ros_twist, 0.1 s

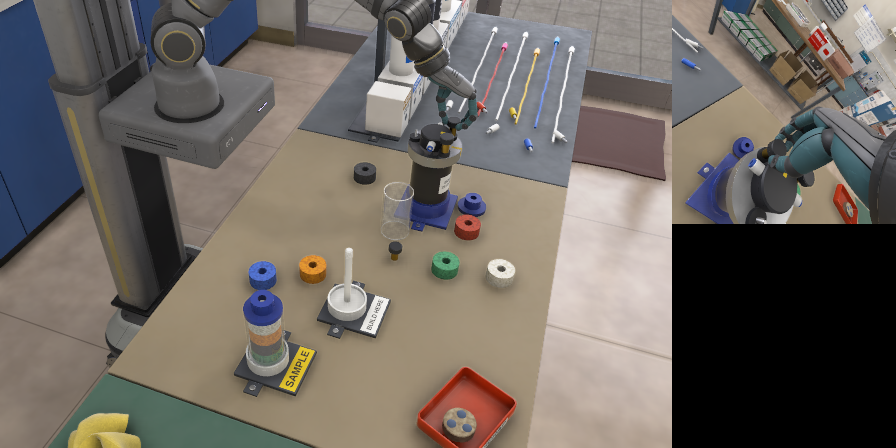R 625 36 199, -2 1 -100, 100 -1 -2, 16, tips 12 26 104, 19 56 105, 3 53 105. Base. Camera 783 -994 830, -27 70 -66, 93 37 1

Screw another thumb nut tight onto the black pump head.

twist: {linear: {x: 0.003, y: 0.005, z: 0.009}, angular: {x: 0.00, y: 0.01, z: -2.00}}
gripper: {position: 0.001}
thumb: {thumb_x: 0.000, thumb_y: 0.000, thumb_z: 0.000}
index: {index_x: -0.006, index_y: -0.012, index_z: -0.008}
middle: {middle_x: 0.000, middle_y: 0.000, middle_z: 0.000}
cmd_vel: {linear: {x: 0.000, y: 0.000}, angular: {z: 0.00}}
